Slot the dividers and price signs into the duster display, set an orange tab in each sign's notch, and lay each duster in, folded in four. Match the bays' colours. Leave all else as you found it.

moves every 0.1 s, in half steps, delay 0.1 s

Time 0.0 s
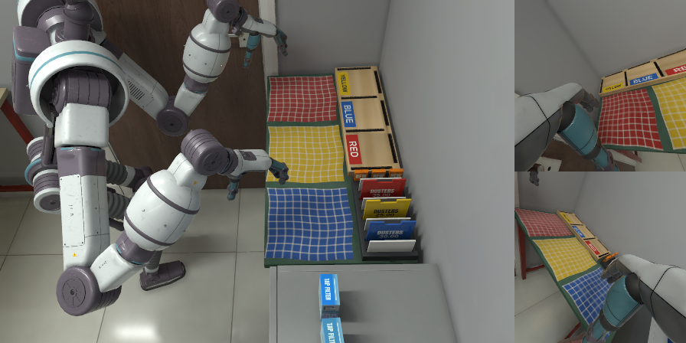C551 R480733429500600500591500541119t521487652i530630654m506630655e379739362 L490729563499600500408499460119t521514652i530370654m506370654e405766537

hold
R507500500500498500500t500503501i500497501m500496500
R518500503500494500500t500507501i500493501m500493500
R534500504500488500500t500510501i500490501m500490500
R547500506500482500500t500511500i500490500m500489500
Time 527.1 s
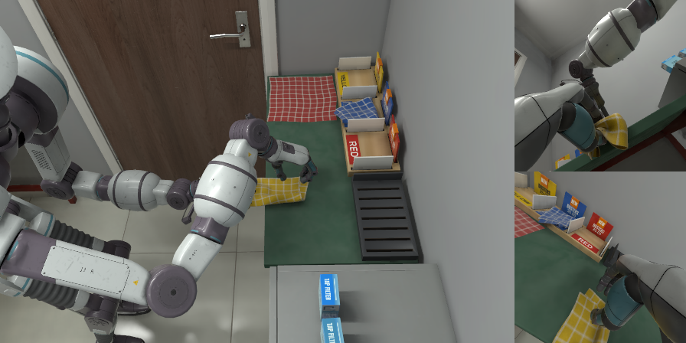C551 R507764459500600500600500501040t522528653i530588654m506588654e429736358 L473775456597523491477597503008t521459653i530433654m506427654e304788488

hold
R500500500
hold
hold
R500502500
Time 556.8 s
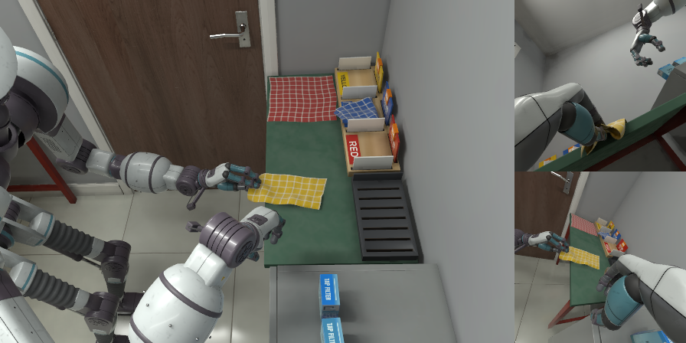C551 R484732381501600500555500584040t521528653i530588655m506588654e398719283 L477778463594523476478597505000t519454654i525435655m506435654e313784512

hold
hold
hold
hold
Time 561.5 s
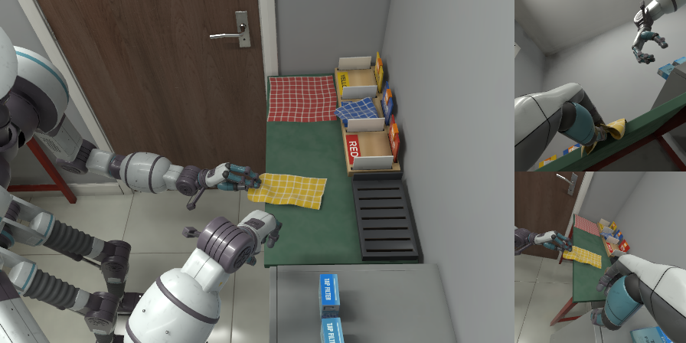C551 R482732379500600499553501585040t521528653i530588655m506588654e397718282 L477777463594523476478597505000t519454654i525435655m506435654e312784512

L497456505503496510500
L497446508502494511500
L496440509504494512500
L496436512504494512500
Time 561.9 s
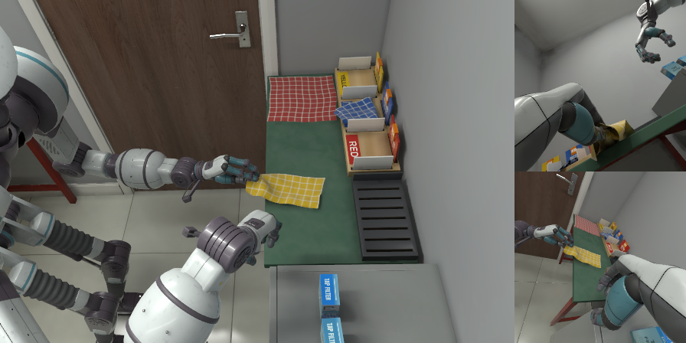C551 R482731379500600499553501585040t521528653i530588655m506588654e397718282 L476768464593530479471595506000t519454654i525435655m506435654e309785508

L497438515504494512500
L498440516502494511500
L497438518501494508500
L498440520501494508500
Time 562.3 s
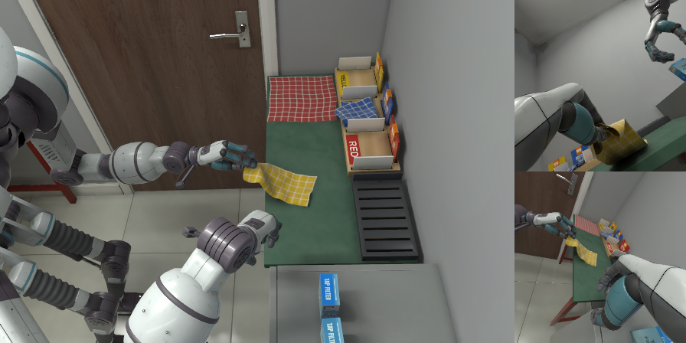C551 R482731379500600499553501585040t521528653i530588655m506588654e397718282 L475755467591539483462592507000t519454654i525435655m506435654e309787500

L499440522501494508500
L501442523501494508500
L500444524501492508500
L499446526501492506500
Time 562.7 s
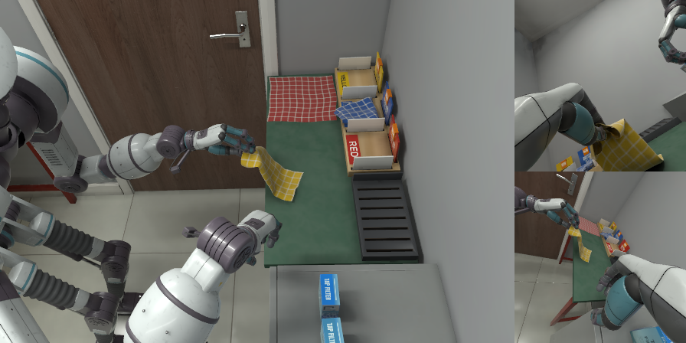C551 R482731379500600499553501585040t521528653i530588655m506588654e397718282 L475743472588545487456589507000t519454654i525435655m506435654e313789494

L498448530501492506500e533506489
L499452536500492507500e533500519
R500500500 L497456542500490507500e532496545
L496458544501490506500e529492560
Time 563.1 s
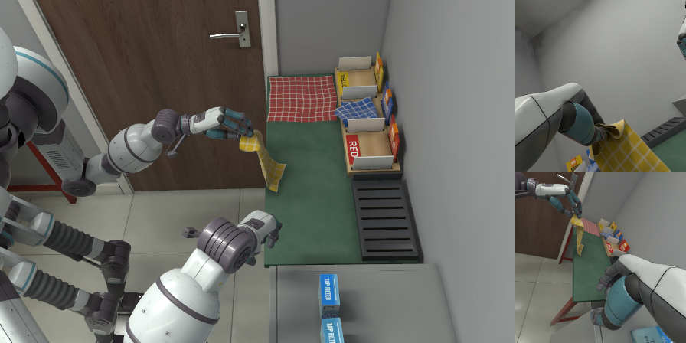C551 R482731379500600499553501585040t521528653i530588655m506588654e397718282 L475732478586550492451587504000t519454654i525435655m506435654e320790492

L498460545501490506500e529492552
L499460546501490506500e531494532
L498466548501490506500e531496519
L497472549501490506500e525496520
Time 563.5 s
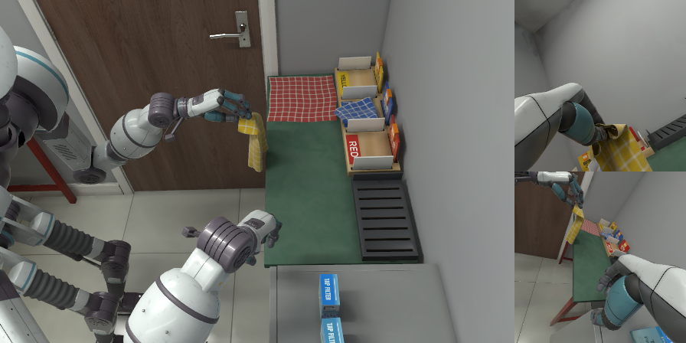C551 R482731379500600499553501585040t521528653i530588655m506588654e397718282 L474723488585553498447585501000t519454654i525435655m506435654e326788503

L499478550501490506500
L498488555499492504500
L497496557500492503500
L498502558500492503500
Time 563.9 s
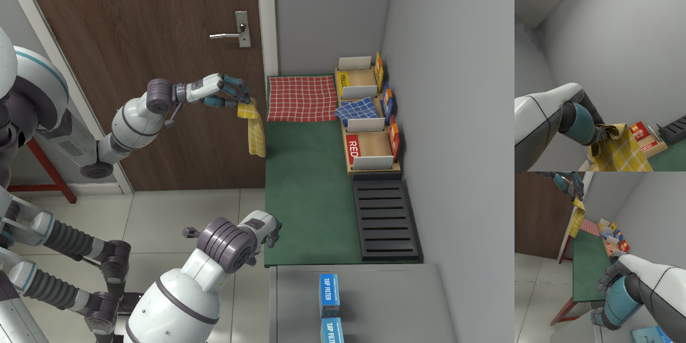C551 R482732379500600499553501585040t521528653i530588655m506588654e397718282 L474719500582557503443582497000t519454654i525435655m506435654e330787509

L500504559500494503500
L499506560500494503500
L497504559500492503500
L497504552500492503500
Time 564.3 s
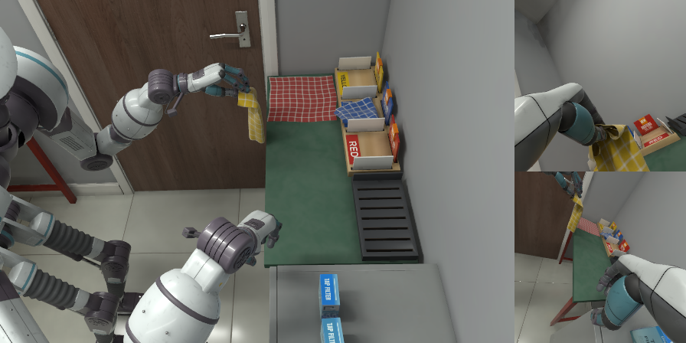C551 R482732379500600499553500584040t521528653i530588655m506588654e397718282 L473719513581558507442581495000t519454654i525435655m506435654e328785516

L499504546500494503500
L499504536
L499502526
L499500512500498500500
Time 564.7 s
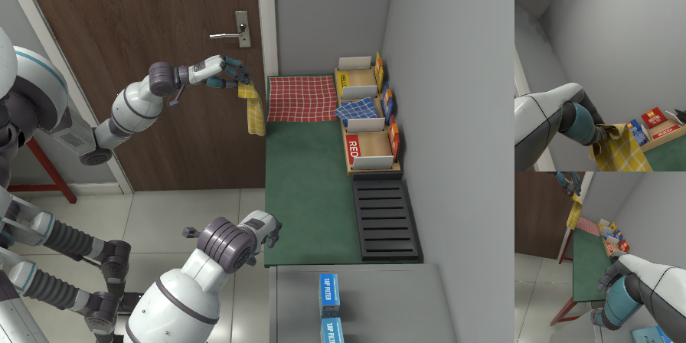C551 R482732379500600499553501584040t521528653i530588655m506588654e397718282 L473720523580560510441580493000t519454654i525435655m506435654e326783521

hold
hold
hold
L500504507
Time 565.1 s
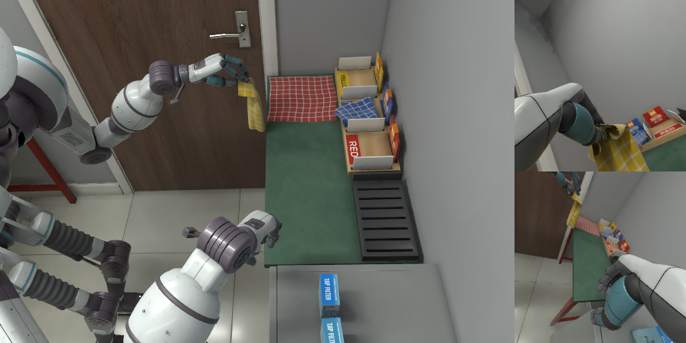C551 R482732379500600499553501584040t521528653i530588655m506588654e397718282 L472720525579560511441580492000t519454654i525435655m506435654e326782521

L500508517499498502500
L502514528
L505518535500496503500
L503522544500496503500
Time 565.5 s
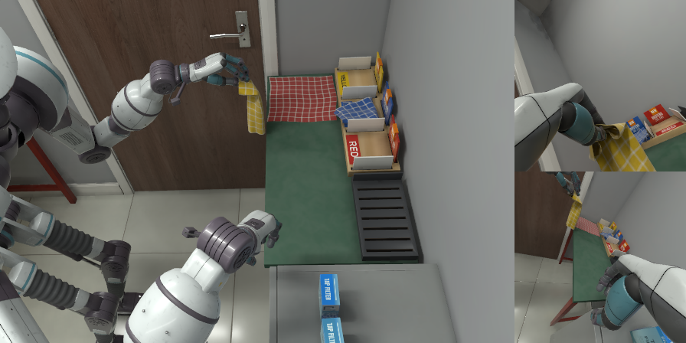C551 R482731379500600499553501585040t521528653i530588655m506588654e397718282 L473722528579560511440580491000t519454654i525435655m506435654e325782522

L502526548500496503500
L503528551500496503500
L503526551499494502500
L503524551499494502500
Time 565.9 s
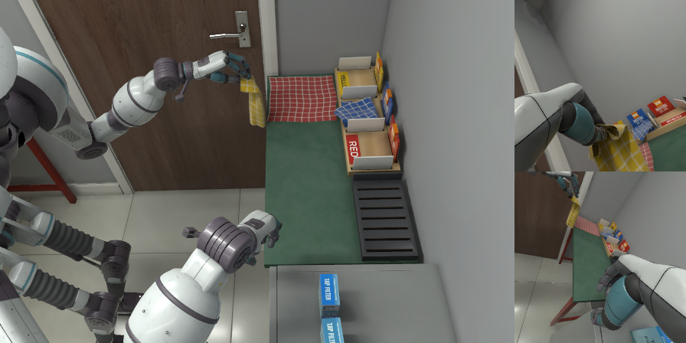C551 R482731379500600499553501585040t521528653i530588655m506588654e397718282 L473727538577562514439578490000t519454654i525435655m506435654e321780526

L503528551499494504500
L503526551500494503500
L503528551500494503500
L502530548500496503500
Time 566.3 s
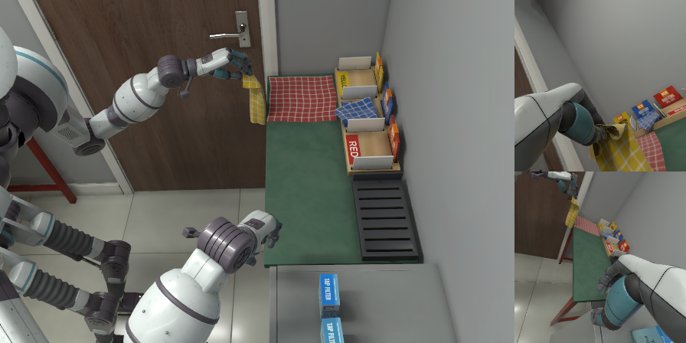C551 R482732379500600499553501584040t521528653i530588655m506588654e397718282 L474733550576563516438577486000t519454654i525435655m506435654e319778529

L504530547500496503500
L505534545499496502500
L504536542499496502500
L504540542499496504500
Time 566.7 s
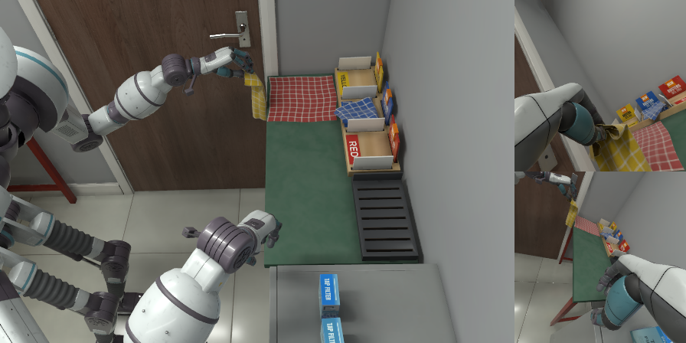C551 R482731379500600499553501585040t521528653i530588655m506588654e397718282 L474740560574565518437576484000t519454654i525435655m506435654e317776532

L504538542
L505536538500498503500
L504530532
L503524524499498502500
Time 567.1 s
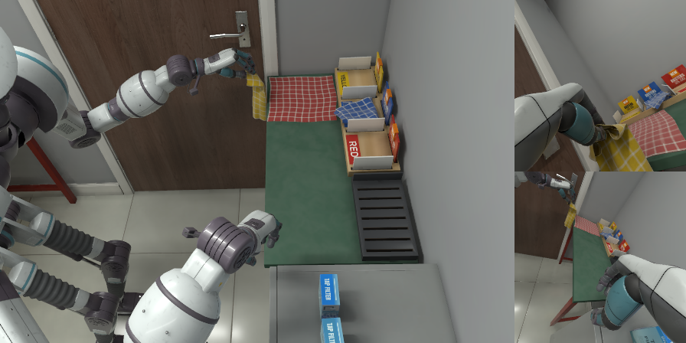C551 R482731379500600499553501585040t521528653i530588655m506588654e397718282 L475748569572567520436575483000t519454654i525435655m506435654e315774535

L501516516
L500508507
hold
hold
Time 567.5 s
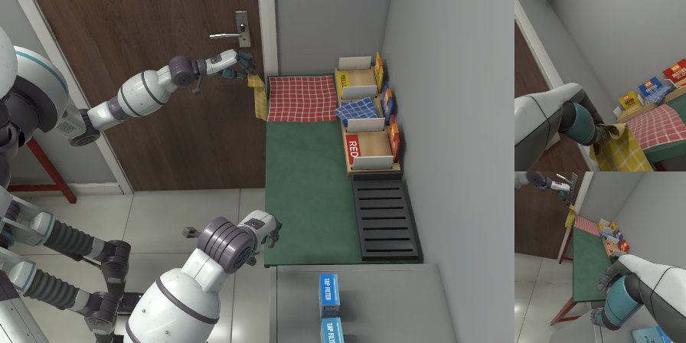C551 R482732379500600499553501585040t521528653i530588655m506588654e397718282 L475752573571567520435574482000t519454654i525435655m506435654e314773536

hold
hold
hold
hold
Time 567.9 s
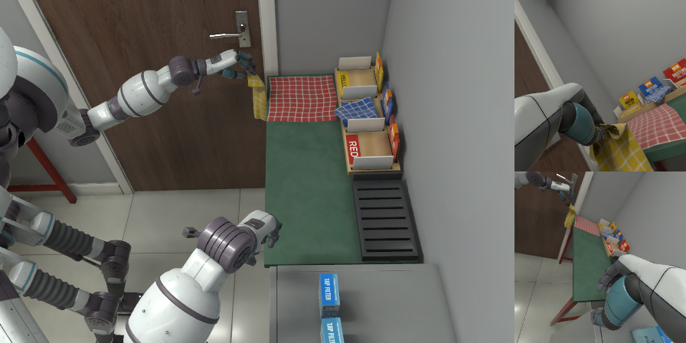C551 R482732379500600499553501585040t521528653i530588655m506588654e397718282 L475752573571567520435574482000t519454654i525435655m506435654e314773536

hold
hold
hold
hold
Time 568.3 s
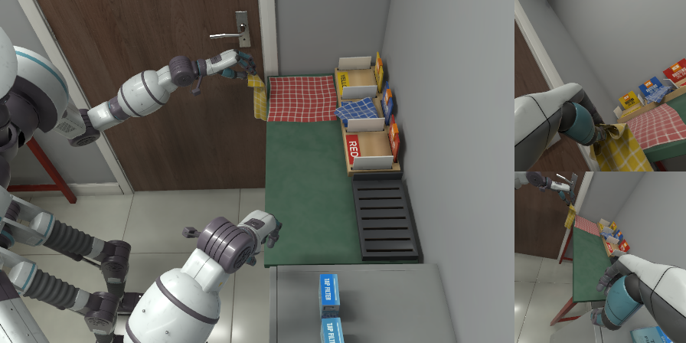C551 R482732379500600499553501585040t521528653i530588655m506588654e397718282 L475752573571567520435574482000t519454654i525435655m506435654e314773536

hold
hold
hold
hold
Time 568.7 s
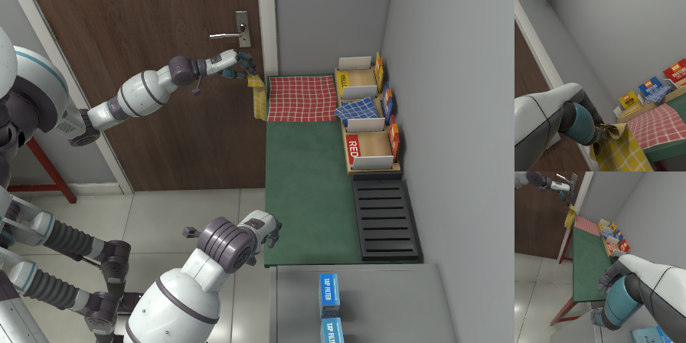C551 R482732379500600499553501585040t521528653i530588655m506588654e397718282 L475752573571567520435574482000t519454654i525435655m506435654e314773536

hold
hold
hold
hold
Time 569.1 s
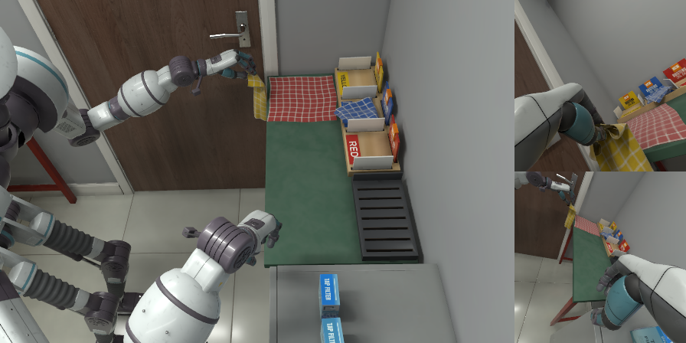C551 R482732379500600499553501585040t521528653i530588655m506588654e397718282 L475752573571567520435574482000t519454654i525435655m506435654e314773536

hold
hold
hold
hold
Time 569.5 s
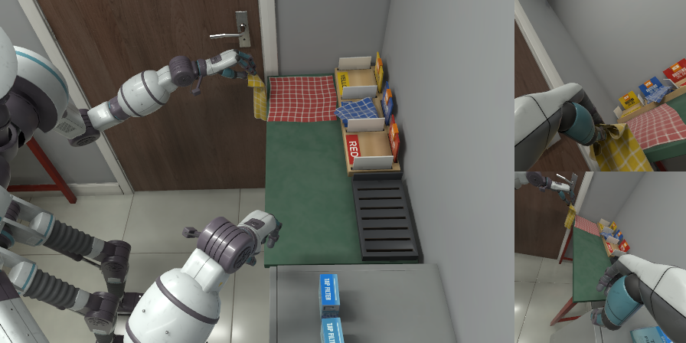C551 R482732379500600499553501585040t521528653i530588655m506588654e397718282 L475752573571567520435574482000t519454654i525435655m506435654e314773536

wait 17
L503504500
L507508500
L509514501500498503500
L512520501499498504500
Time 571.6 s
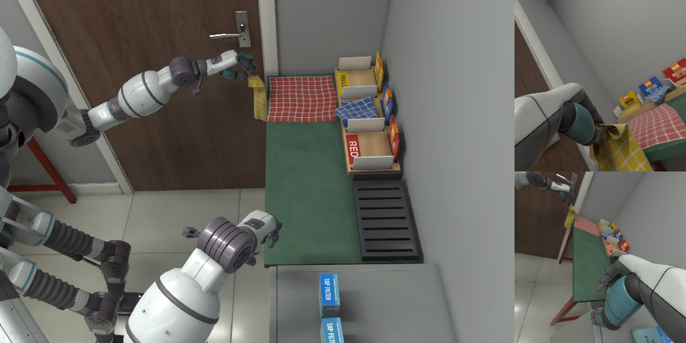C551 R482731379500600499553501585040t521528653i530588655m506588654e397718282 L476752573571567520435574482000t519454654i525434655m506435654e315774536

L514522500499498504500
L516524502499498504500
L518524503499498504500
L520522502498498506500
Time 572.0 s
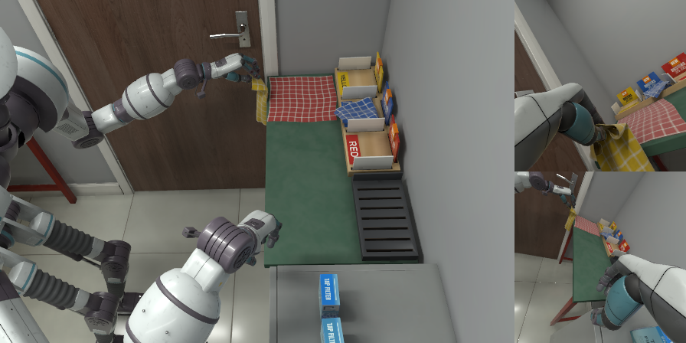C551 R482732379500600499553501584040t521528653i530588655m506588654e397718282 L479757573569569521433572481000t519454654i525434655m506435654e318775534

L524516500498498506500
L526514501498498506500
L529512501497498508500
L530508499496498509500e541504497
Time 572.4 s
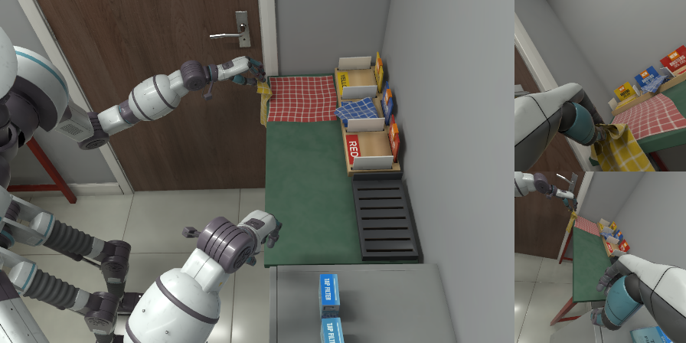C551 R482732379500600499553501584040t521528653i530588655m506588654e397718282 L484762573566573521431569479000t519454654i525434655m506435654e324776534

L532508500497498510500e542502500
L532506500499500509500e541498505
L532504500497500508500e540496506
L533504499497498508500e540496506
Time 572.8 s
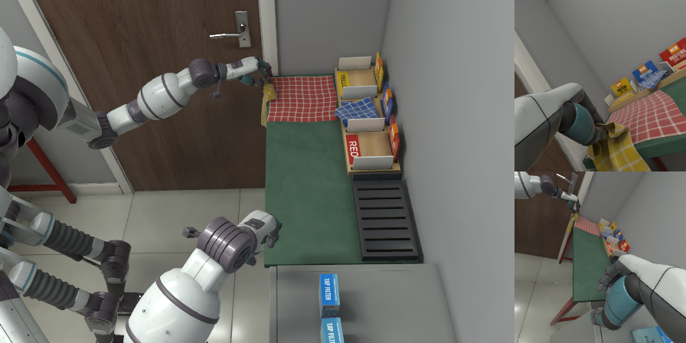C551 R482732379500600499553501584040t521528653i530588655m506588654e397718282 L490764573560577519426563477000t519454654i525434655m506435654e333776534

L533502499498498506500e540494506
L533500499498500506500e537494507
L533500499498500506500e537492507
L532500500499500504500e535492505
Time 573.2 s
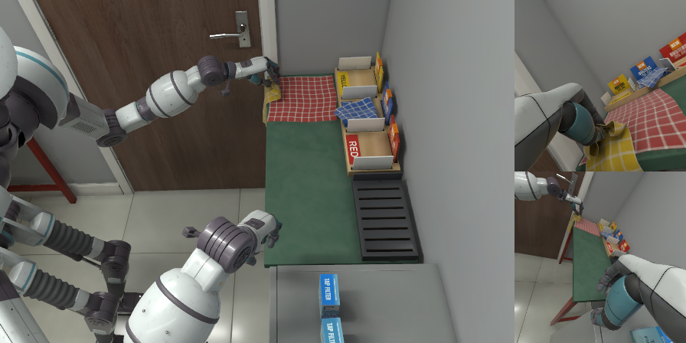C551 R482731379500600499553501585040t521528653i530588655m506588654e397718282 L497764573556581518423559475000t519454654i525434655m506435654e341775536

L533498499499502504500e535492505
L533500499499502504500e535492505
L534498500498500503500e535490505
L533500499499500504500e534490504
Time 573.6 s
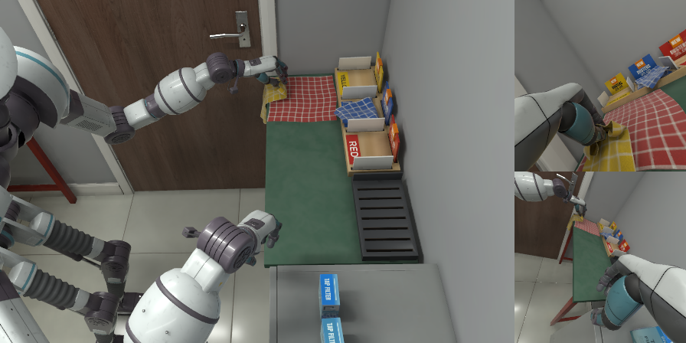C551 R482732379500600499553501585040t521528653i530588655m506588654e397718282 L504764573553583517421556476000t519454654i525434655m506435654e349773537

L533498499499500504500
L533500499499500504500
L533498499498502503500
L532498500498502503500
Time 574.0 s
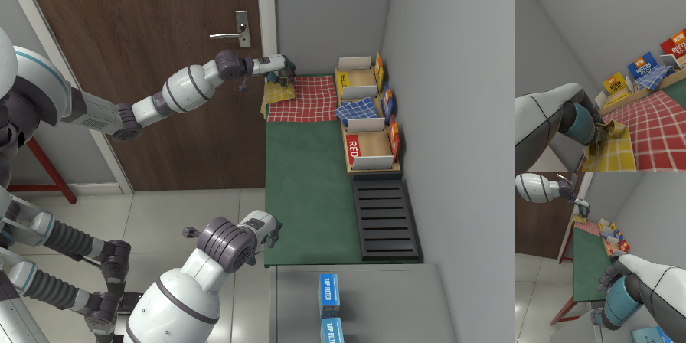C551 R482732379500600499553501585040t521528653i530588655m506588654e397718282 L511765573551585516419553475000t519454654i525434655m506435654e357771538

L528500498499500504500
L526500499
L520498499499500502500
L513498499
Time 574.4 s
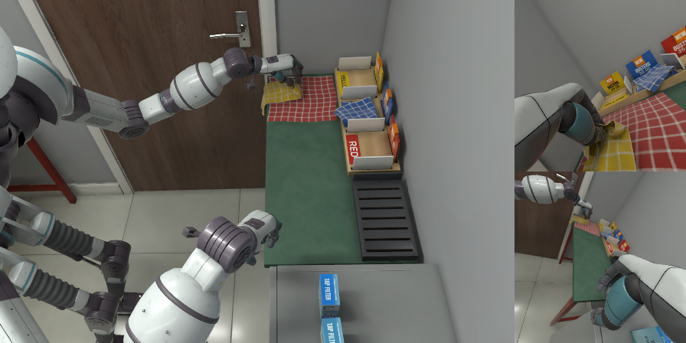C551 R482732379500600499553501585040t521528653i530588655m506588654e397718282 L518765573548586515418551475000t519454654i525434655m506435654e363769538

L506500499
hold
hold
hold
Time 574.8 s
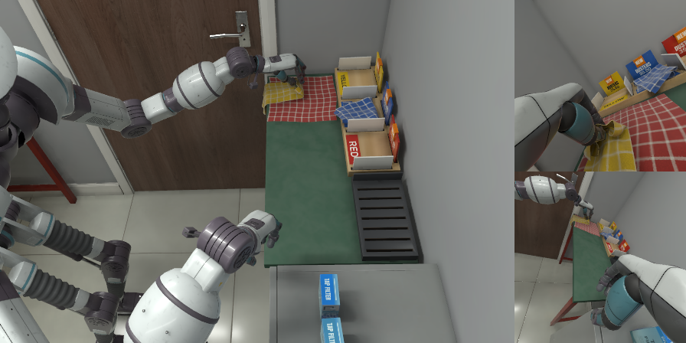C551 R482731379500600499553501585040t521528653i530588655m506588654e397718282 L519764572548587515417550475000t519454654i525434655m506435654e365768538

hold
hold
hold
hold
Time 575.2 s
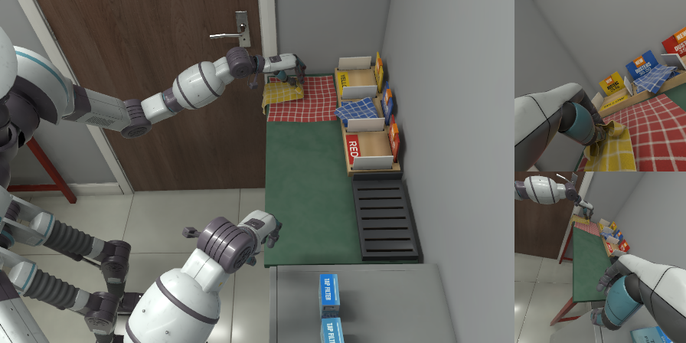C551 R482732379500600499553501585040t521528653i530588655m506588654e397718282 L519764572548586515417550475000t519454654i525434655m506435654e365768538

hold
hold
hold
hold
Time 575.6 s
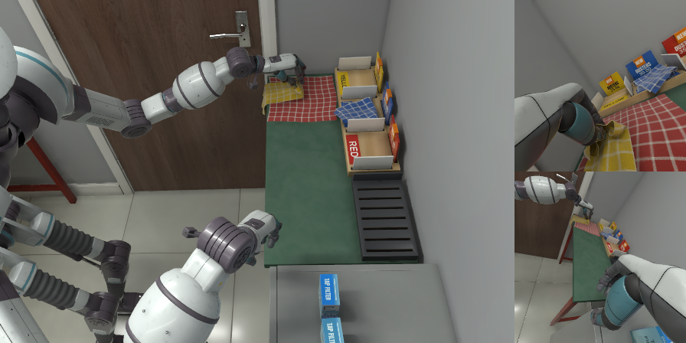C551 R482732379500600499553501585040t521528653i530588655m506588654e397718282 L519764572548586515417550475000t519454654i525434655m506435654e365768538

hold
hold
hold
hold
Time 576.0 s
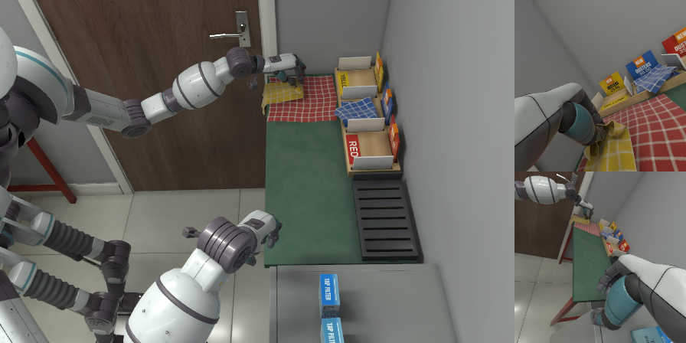C551 R482732379500600499553501585040t521528653i530588655m506588654e397718282 L519764572548586515417550475000t519454654i525434655m506435654e365768538

hold
hold
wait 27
L504500501
L512500501500502503500
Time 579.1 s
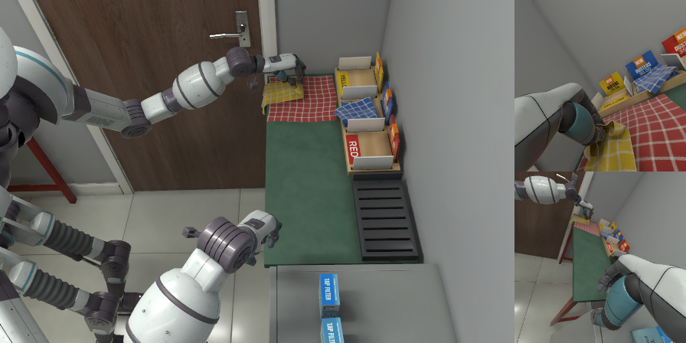C551 R482732379500600499553501585040t521528653i530588655m506588654e397718282 L519764572548586515417550475000t519454654i525434655m506435654e365768538

L519498501
L524498500499502502500
L528500498498502503500
L533498499
